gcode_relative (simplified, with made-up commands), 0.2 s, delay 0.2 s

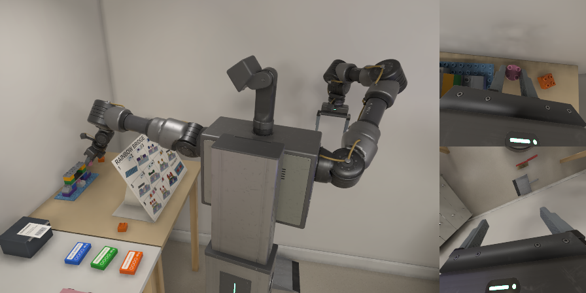R 563 -205 277, 0 0 -100, 0 100 0, 110. L 215 924 48, -4 59 -80, 100 6 0, 30. Base. Camera -829 -187 833, 84 32 -45, 36 -93 1

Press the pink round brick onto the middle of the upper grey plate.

T2 G91 G1 X-9.7 Y-4.5 Z35.0 A-0.4 B-0.2 C-12.1 S0.1
